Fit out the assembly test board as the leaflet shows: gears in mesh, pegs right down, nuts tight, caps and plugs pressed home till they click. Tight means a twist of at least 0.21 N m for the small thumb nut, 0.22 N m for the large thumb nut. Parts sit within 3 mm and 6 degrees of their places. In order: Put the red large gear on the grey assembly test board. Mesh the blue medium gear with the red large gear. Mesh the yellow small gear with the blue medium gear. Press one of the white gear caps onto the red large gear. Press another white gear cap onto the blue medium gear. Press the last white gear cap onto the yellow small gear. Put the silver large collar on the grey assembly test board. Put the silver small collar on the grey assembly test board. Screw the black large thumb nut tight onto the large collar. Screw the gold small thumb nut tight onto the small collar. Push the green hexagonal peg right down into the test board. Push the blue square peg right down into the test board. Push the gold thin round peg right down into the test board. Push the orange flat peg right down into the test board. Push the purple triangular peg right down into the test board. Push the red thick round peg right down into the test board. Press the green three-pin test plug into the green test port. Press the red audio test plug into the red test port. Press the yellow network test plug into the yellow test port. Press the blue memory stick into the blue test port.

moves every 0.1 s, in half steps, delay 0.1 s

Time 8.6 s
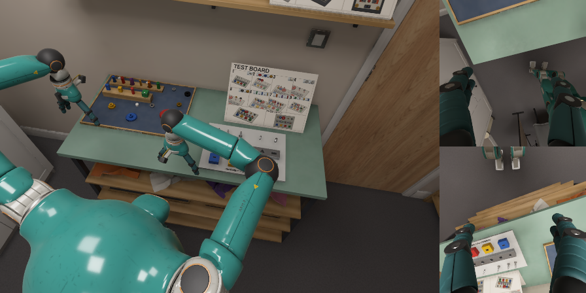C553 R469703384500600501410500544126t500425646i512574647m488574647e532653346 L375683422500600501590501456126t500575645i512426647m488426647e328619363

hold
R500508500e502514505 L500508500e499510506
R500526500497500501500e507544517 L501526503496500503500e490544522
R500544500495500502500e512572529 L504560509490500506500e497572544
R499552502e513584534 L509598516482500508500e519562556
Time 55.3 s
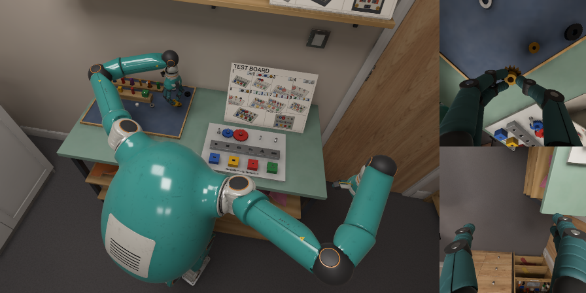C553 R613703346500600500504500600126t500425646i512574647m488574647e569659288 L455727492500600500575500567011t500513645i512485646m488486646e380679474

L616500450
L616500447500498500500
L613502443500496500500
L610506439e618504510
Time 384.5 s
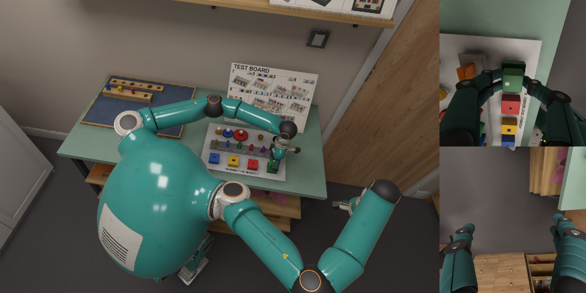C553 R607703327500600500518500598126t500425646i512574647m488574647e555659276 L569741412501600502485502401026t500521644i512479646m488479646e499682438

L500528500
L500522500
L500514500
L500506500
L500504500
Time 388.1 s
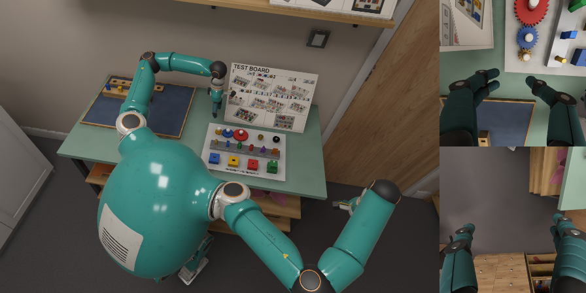C553 R607703327500600500518500598126t500425646i512574647m488574647e555660276 L500722475501600501485501401044t500531645i512470647m488470646e428673491

L395500572
L392502569
L388500567
L388500564
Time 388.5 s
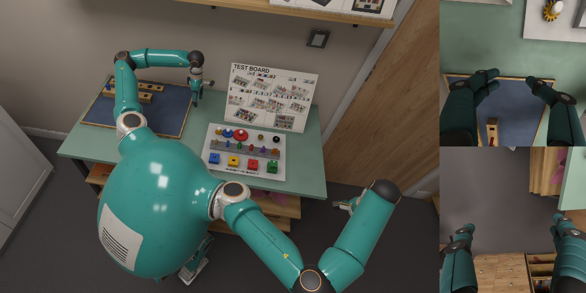C553 R607703327500600500518500598126t500425646i512574647m488574647e555659276 L476723491501600501485501401044t500531645i512470647m488470646e402672488

L387498561
L385500556
L384500553
L384500550500500500500
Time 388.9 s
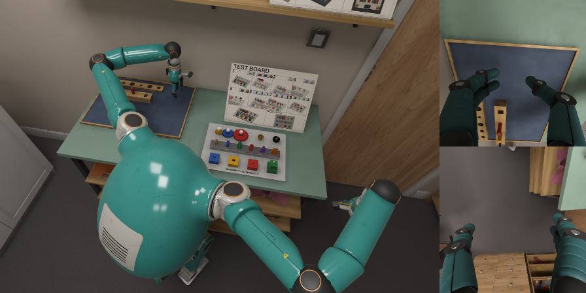C553 R607703327500600500518500598126t500425646i512574647m488574647e555659276 L450723505500600501485501401044t500531645i512470647m488470646e381670478

L382500545
L380500541
L377502538e455490448
L377506533
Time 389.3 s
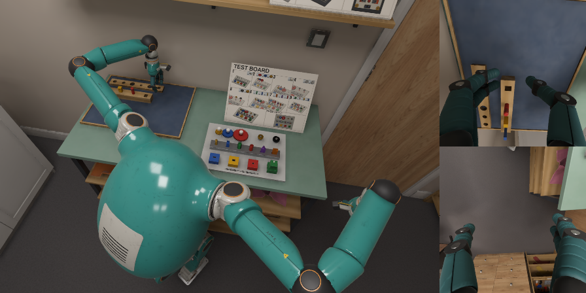C553 R607703327500600500518500598126t500425646i512574647m488574647e555659276 L424723515500600501485501401044t500531645i512470647m488470646e367665465

L380512528
L395518522
L420524513
L448526508
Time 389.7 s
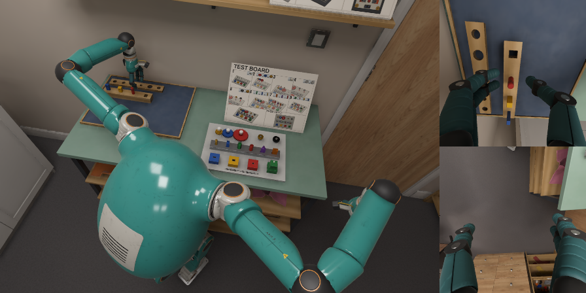C553 R607703327500600500518500598126t500425646i512574647m488574647e555660276 L398725521501600501485501401044t500531645i512470647m488470646e360663456

L475520504
L492514502
hold
L500502500
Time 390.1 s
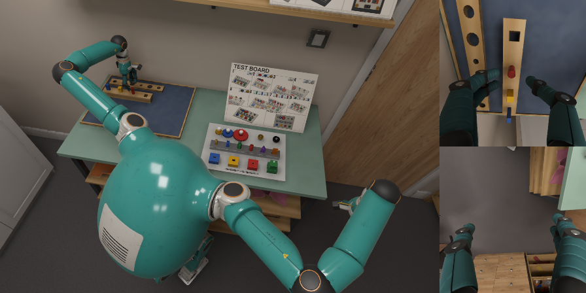C553 R607703327500600500518500598126t500425646i512574647m488574647e555660276 L390730522500600501485501401044t500531645i512470647m488470646e359663454

hold
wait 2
L500514500t500495500i500505500m500505500
L501526498
L501528498499500502500t500495500i500505500
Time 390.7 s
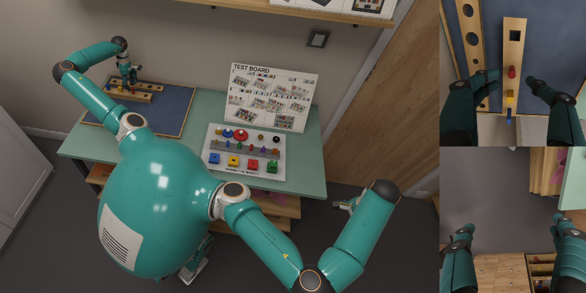C553 R607703327500600500518500598126t500425646i512574647m488574647e555660276 L390731522500600501485501401042t500530645i512471647m488471646e360663454

L500524500t500495500i500505500m500505500
L500520500t500498500i500501500m500501500
L500512500t500490497i500507498m500508498
L500506500t500497500i500502500m500502500
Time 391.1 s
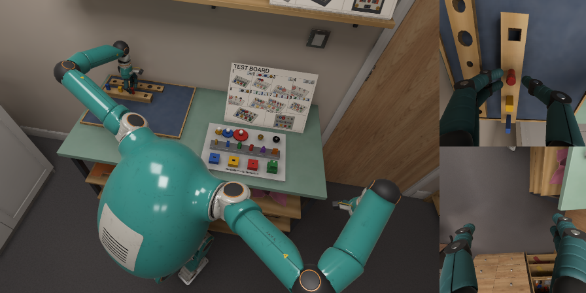C553 R607703327500600500518500598126t500425646i512574647m488574647e555660276 L390736522499600500485500401030t500524645i512477646m488476646e360663455

Lt500492497i500507498m500507498
L500502500t500504502i500499501m500499501
hold
Lt500505502
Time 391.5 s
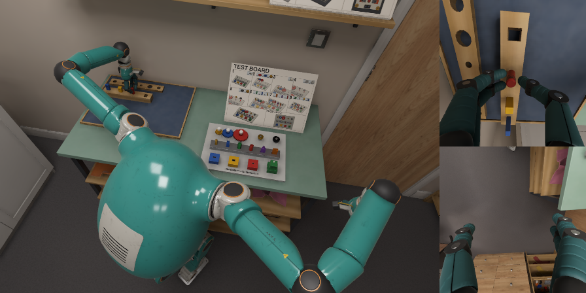C553 R607703327500600500518500598126t500425646i512574647m488574647e555660276 L390737522499600500485500401019t500518644i512481645m488481645e360663455

hold
hold
Lt500495500i500505500m500504500
hold
Lt500495500i500505500m500505500
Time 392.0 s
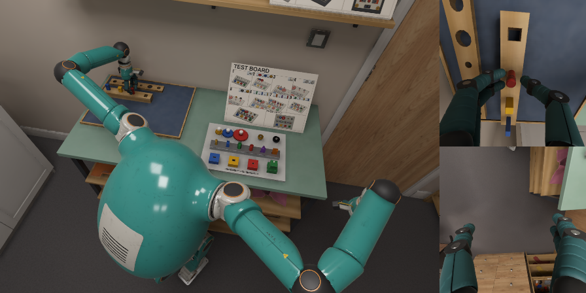C553 R607703327500600500518500598126t500425646i512574647m488574647e555660276 L390738522499600500485500401020t500519646i512482647m488481646e360663455

Lt500495500i500505500m500505500
Lt500495500i500505500m500505500
Lt500495500i500505500m500505500
Lt500495500i500505500m500505500
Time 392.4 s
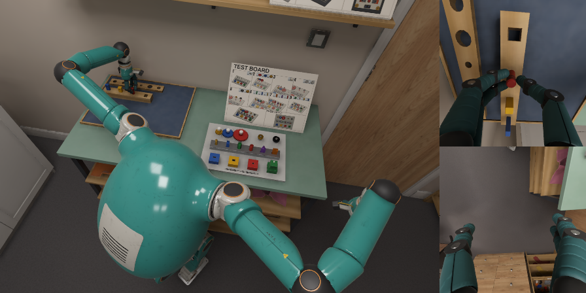C553 R607703327500600500518500598126t500425646i512574647m488574647e555660276 L390737522499600500485500401010t500514646i512487647m488486646e360663455

Lt500499500i500501500m500505500
Lt500496498i500503499m500502499
L500500500t500490495i500507497m500506497
Lt500485493i500511495m500509495
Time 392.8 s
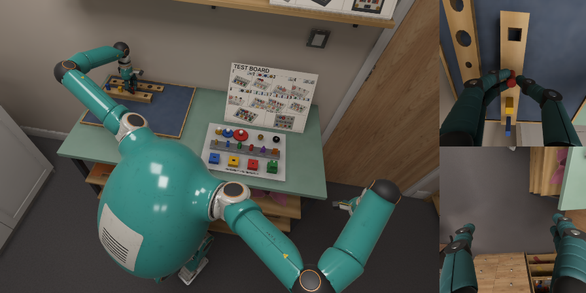C553 R607703327500600500518500598126t500425646i512574647m488574647e555660276 L390737522499600500485500401007t500513646i512488647m488488647e360663455

Lt500489495i500509496m500508496
Lm500508497
hold
Lt500489496
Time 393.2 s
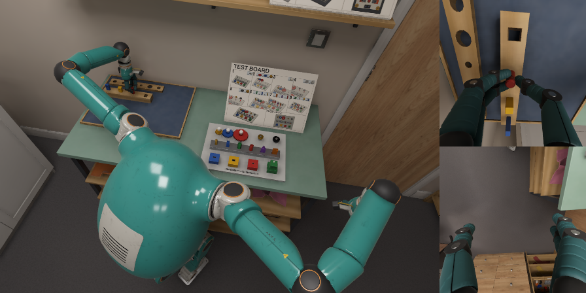C553 R607703327500600500518500598126t500425646i512574647m488574647e555660276 L390737522499600500485500401005t500511645i512489646m488489646e360663455

hold
Lt500489495i500509496m500509496
L500492500t500488494i500510496m500510496
L500478500
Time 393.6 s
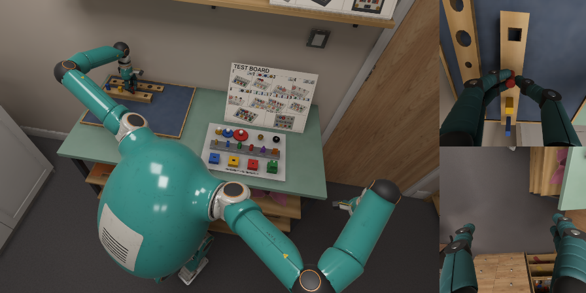C553 R607703327500600500518500598126t500425646i512574647m488574647e555660276 L390737522499600500485500401005t500511645i512489646m488489646e360663455

L500468500e494504494
L500462500t500488494
L514454499i500511496m500511496
L536446497t500487494
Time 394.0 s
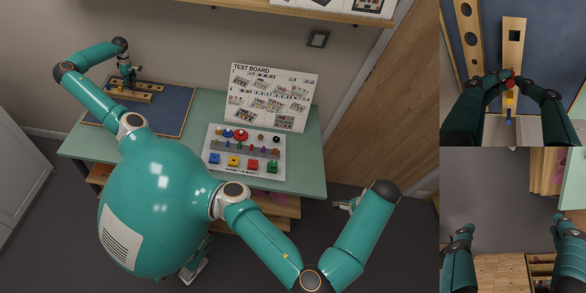C553 R607703327500600500518500598126t500425646i512574647m488574647e555660276 L391730522499600500485500401004t500510645i512489646m488489646e359663454

L567450491
L600462484i500511495m500511495
L622476477t500486494i500512495m500512495
L627488471
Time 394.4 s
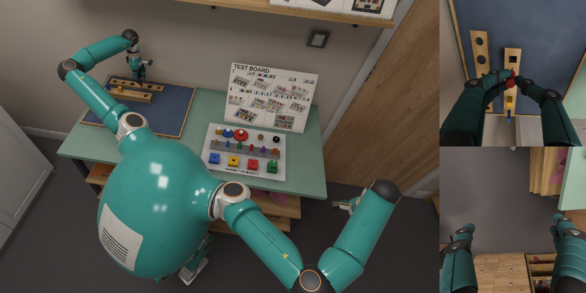C553 R607703327500600500518500598126t500425646i512574647m488574647e555660276 L408720519499600501485501401004t500510645i512489646m488489646e362664459

L624496465501500498500
L624498461
L621500457
L619500453500500500500e566512554
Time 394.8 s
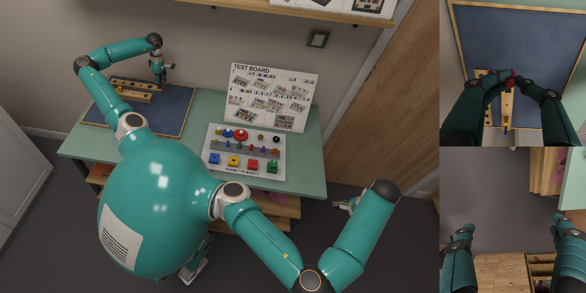C553 R607703327500600500518500598126t500425646i512574647m488574647e555660276 L436719511500600502485502401004t500510645i512489646m488489646e372667470

L619500449
L617500443
L613502439503500499500
L611500435e594504537
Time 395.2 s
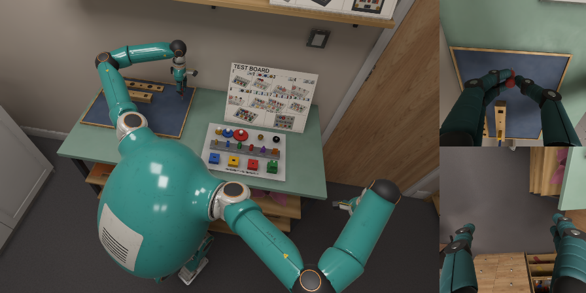C553 R607703327500600500518500598126t500425646i512574647m488574647e555659276 L466719498499600503485503401004t500510645i512489646m488489646e393671485

L606500430
L604500427
L604500422
L601500419e613496507
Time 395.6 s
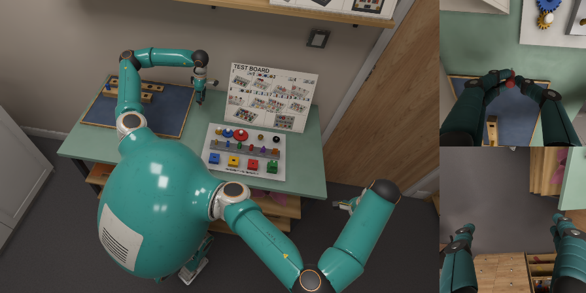C553 R607703327500600500518500598126t500425646i512574647m488574647e555660276 L486719484499600503485503401004t500510645i512489646m488489646e410671490

L596500416
L594500412501500498500
L590500410503500499500
L587500406
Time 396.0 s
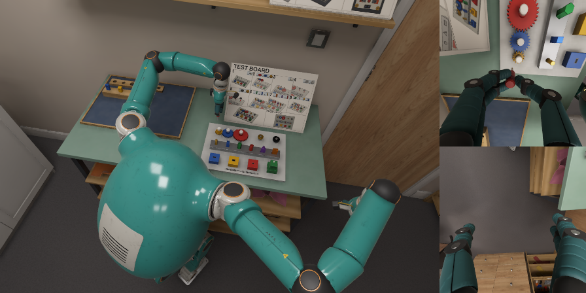C553 R607703327500600500518500598126t500425646i512574647m488574647e555660276 L508719465500600504485504401004t500510645i512489646m488489646e436671489

L586500401e612492458
L581500401e603488449
L581502398501500498500e601490441
L575506400e595496434
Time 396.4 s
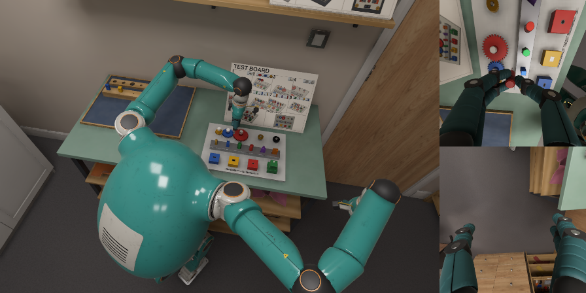C553 R607703327500600500518500598126t500425646i512574647m488574647e555659276 L527719444499600505485505401004t500510645i512489646m488489646e461669480

L572510398e589500428
L566518399e580504425
L556526414501500498500
L538536439
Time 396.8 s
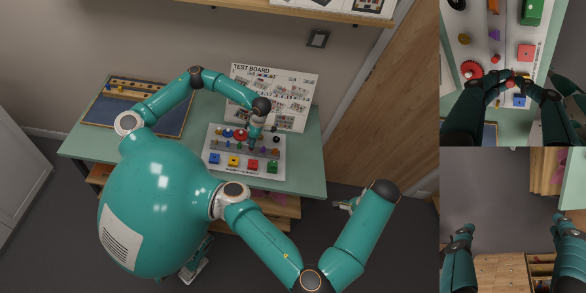C553 R608703327500600500518500598126t500425646i512574647m488574647e555659276 L544723419499600506485506401004t500510645i512489646m488489646e485669461

L522536464
L509528484
L502516496
hold
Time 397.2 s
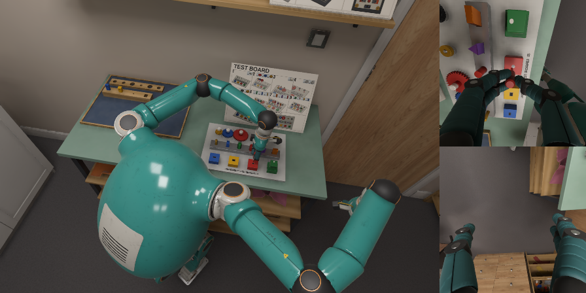C553 R607703327500600500518500598126t500425646i512574647m488574647e555659276 L547729414500600506486506401004t500510645i512489646m488489646e488672457

L499502502
hold
hold
hold
L501504498
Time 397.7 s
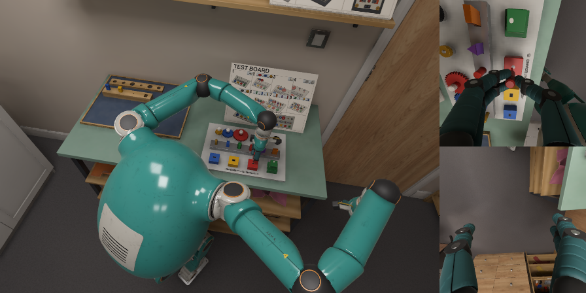C553 R607703327500600500518500598126t500425646i512574647m488574647e555659276 L547729415500600506485506401004t500510645i512489646m488489646e488673457

L501508498499500502500
L500510500
L500510500
L498510499
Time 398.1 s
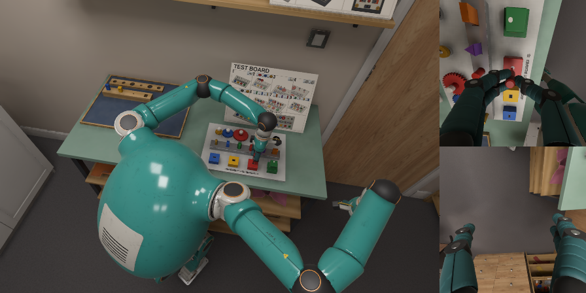C553 R607703327500600500518500598126t500425646i512574647m488574647e555659276 L547731414499600505485505401004t500510645i512489646m488489646e489674457

L498512499
hold
hold
hold
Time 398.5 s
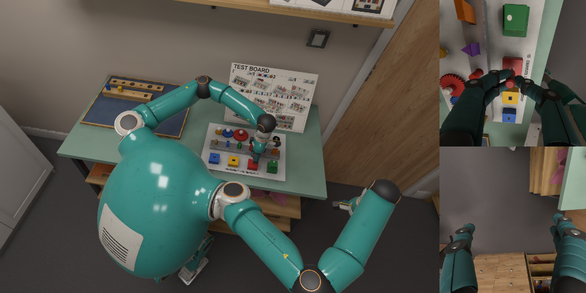C553 R607703327500600500518500598126t500425646i512574647m488574647e555659276 L547733414499600505485505401004t500510645i512489646m488489646e489675457

L500510500
L502518501
L500522500
L500524500
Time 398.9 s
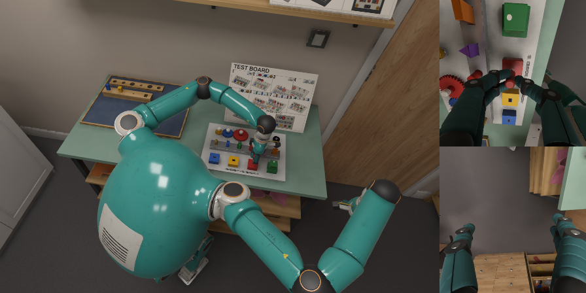C553 R607703327500600500518500598126t500425646i512574647m488574647e555659276 L547735414499600505485505401004t500510645i512489646m488489646e489676457

L500526500
L499528502
L499534502
L499534502
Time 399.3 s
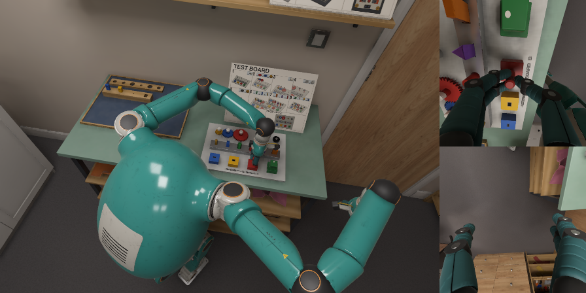C553 R607703327500600500518500598126t500425646i512574647m488574647e555659276 L547739414500600505485505401004t500510645i512490646m488489646e489678457

L499524502
L499520502
L499512502
L499502502
L499502502
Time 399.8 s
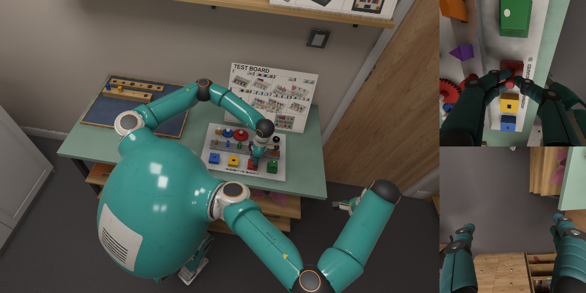C553 R607703327500600500518500598126t500425646i512574647m488574647e555659276 L547739414500600505485505401003t500510645i512490646m488489646e489679457

hold
Lt500486493
hold
Lt500489495i500509497m500509497
Lt500496499i500503499m500503499
Lt500501500i500499500m500499500
Lt500502500i500498500m500498500
Lt500503500i500497500m500497500
Lt500504500i500495500m500496500
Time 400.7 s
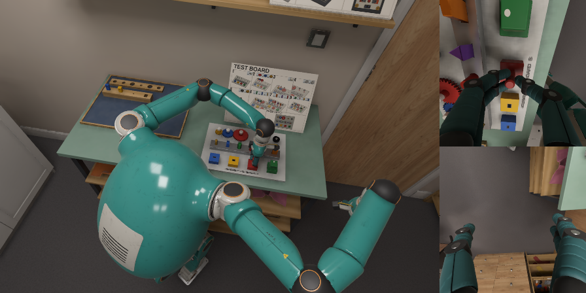C553 R607703327500600500518500598126t500425646i512574647m488574647e555659276 L547739414499600505485505401007t500512645i512488646m488487646e489678458

Lt500511500i500489500m500489500
Li500489500m500492500
Li500494500
Lt500502500
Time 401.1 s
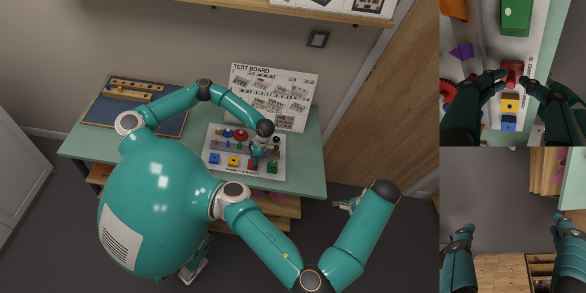C553 R607703327500600500518500598126t500425646i512574647m488574647e555659276 L547740414499600505485505401025t500521645i512479646m488479646e489679458

L500496500
L500478500
L497458505
L485444528500496500500
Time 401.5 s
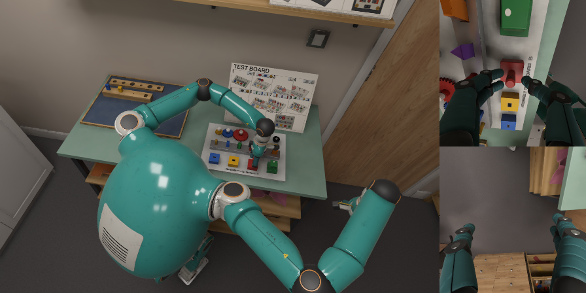C553 R607703327500600500518500598126t500425646i512574647m488574647e555659276 L547738414499600505485505401029t500523645i512477646m488478646e489678458

L469440556500488500500
L451454585500472500500
L438474601499458497500
L431488606499450497500
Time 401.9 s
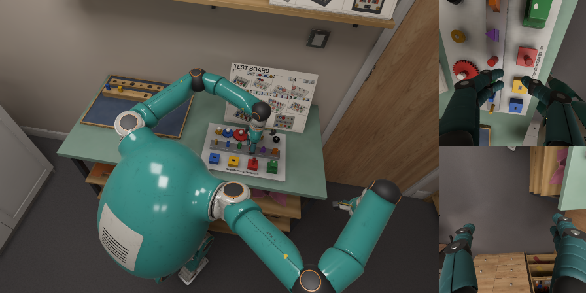C553 R608703327500600500518500598126t500425646i512574647m488574647e555659276 L540726426499600505497505400029t500523645i512477646m488478646e480671467

L426494606500444500500
L421498603500440500500e401494560
L419500599500440500500e393492551
L417500598500442500500e391492541
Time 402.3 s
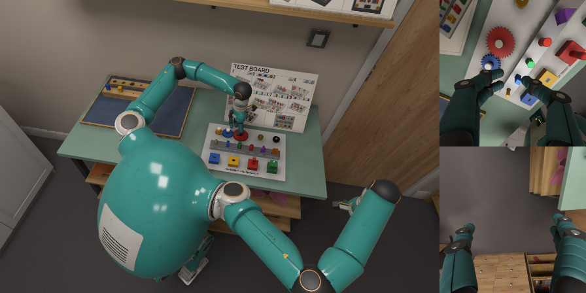C553 R607703327500600500518500598126t500425646i512574647m488574647e555659276 L524724449500600504538504408029t500523645i512477646m488478646e458670482

L416502595500442500500
L411500593500440500500
L406500588501442498500
L404500584501442498500
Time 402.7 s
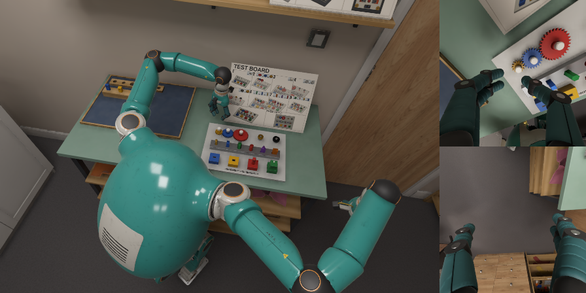C553 R607703327500600500518500598126t500425646i512574647m488574647e555660276 L504724470499600503575503434029t500523645i512477646m488478646e433670490

L402500583500440500500
L398500579498442499500e390494485
L396500573500442500500e394488477
L394498570500442500500
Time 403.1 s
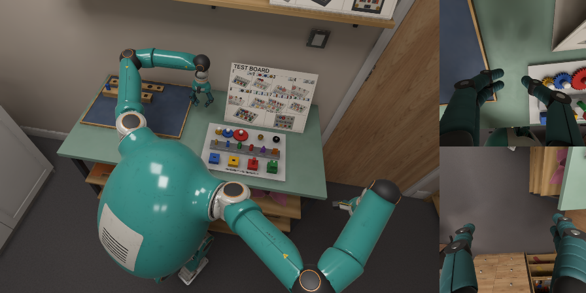C553 R607703327500600500518500598126t500425646i512574647m488574647e555660276 L482724488500600503596501474029t500523645i512477646m488478646e408669489

L391500566500442500500
L388500564500442500500
L386500559500442500500
L384500553500442500500
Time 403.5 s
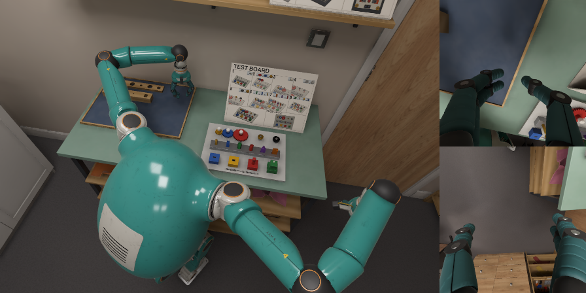C553 R607703327500600500518500598126t500425646i512574647m488574647e555659276 L457724503500600502598500519029t500523645i512477646m488478646e386668481

L382500550500440500500
L379500546500440500500
L380500541500442500500
L378498536500442500500
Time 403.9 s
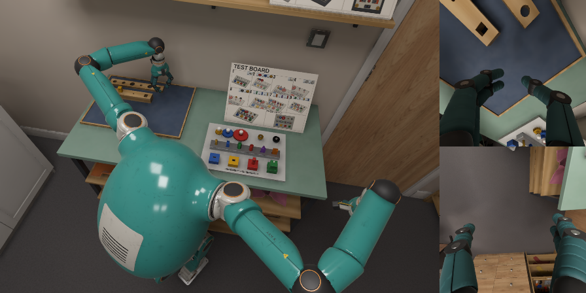C553 R607703327500600500518500598126t500425646i512574647m488574647e555659276 L431724514500600501580499560029t500523645i512477646m488478646e371667469

L374500534499442502500e460496456
L375502530499442502500e466500459
L376504526502444501500e471498461
L378510520502450501500
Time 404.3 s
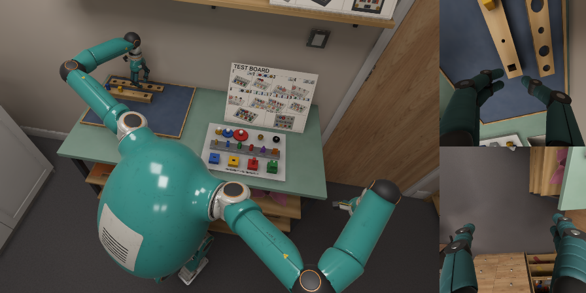C553 R607703327500600500518500598126t500425646i512574647m488574647e555659276 L403724521500600500545500589029t500523645i512477646m488478646e362666459

L384514516499462502500
L409520512499476502500
L434526508502488501500
L463522505
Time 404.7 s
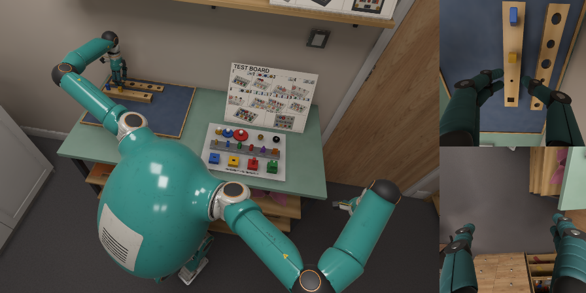C553 R607703327500600500518500598126t500425646i512574647m488574647e555660276 L378727525500600500517500599029t500523645i512477646m488478646e358665453

L483516502
L497510501
hold
L501502498
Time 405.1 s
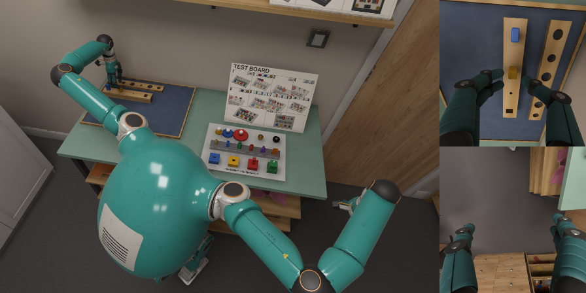C553 R607703327500600500518500598126t500425646i512574647m488574647e555660276 L373731525499600501515499599029t500523645i512477646m488478646e357665452

hold
L500500500
hold
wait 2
L500512500498502499500
